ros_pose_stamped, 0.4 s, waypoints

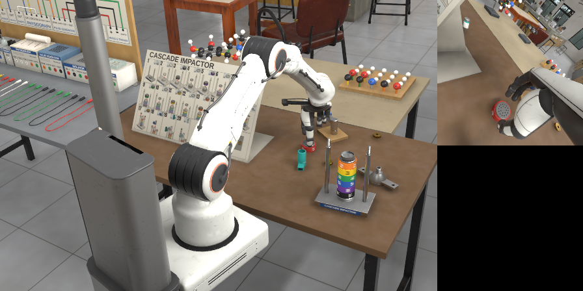R 789 220 57, 0 0 -100, 76 65 0, 62, tips 22 24 177, 34 108 179, 9 108 178, -14 57 94, -30 55 84. Base. Camera -611 -814 1083, 58 63 -52, 71 -70 -7
pose: {position: {x: 0.7887, y: 0.2204, z: 0.0570}, orientation: {x: -0.418, y: -0.909, z: 0.000, w: 0.001}}
gripper: {position: 0.0624}
thumb: {thumb_x: 0.0215, thumb_y: 0.0245, thumb_z: 0.1770}
index: {index_x: 0.0341, index_y: 0.1080, index_z: 0.1785}
middle: {middle_x: 0.0092, middle_y: 0.1084, middle_z: 0.1781}
ring: {ring_x: -0.0142, ring_y: 0.0570, ring_z: 0.0938}
little: {little_x: -0.0301, little_y: 0.0555, little_z: 0.0845}
base: {forward: 0.0000, left: 0.0000, turn_left: 0.000}

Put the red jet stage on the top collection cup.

pose: {position: {x: 0.7890, y: 0.2205, z: 0.0236}, orientation: {x: -0.418, y: -0.909, z: 0.000, w: 0.002}}
gripper: {position: 0.0335}
thumb: {thumb_x: 0.0216, thumb_y: 0.0399, thumb_z: 0.1770}
index: {index_x: 0.0342, index_y: 0.0960, index_z: 0.1786}
middle: {middle_x: 0.0092, middle_y: 0.0921, middle_z: 0.1781}
ring: {ring_x: -0.0143, ring_y: 0.0575, ring_z: 0.0932}
little: {little_x: -0.0297, little_y: 0.0556, little_z: 0.0845}
